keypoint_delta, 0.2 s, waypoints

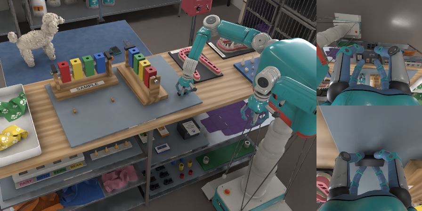R 216 1230 1426, -7 99 12, -96 -10 27, 29, tips 0 -24 122, 24 0 122, 0 19 122, -18 0 122. L 430 902 893, 0 100 1, -25 1 -97, 36, tips 0 24 123, 25 0 123, 0 -25 123, -25 0 124. Base. Camera 1256, 4 69 73, 100 -6 0

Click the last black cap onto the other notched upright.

R499496501486499504515502496t500532478i456500463m500459464r540500465 L499500500t500500500i500500500m500500500r500500500 B500500500
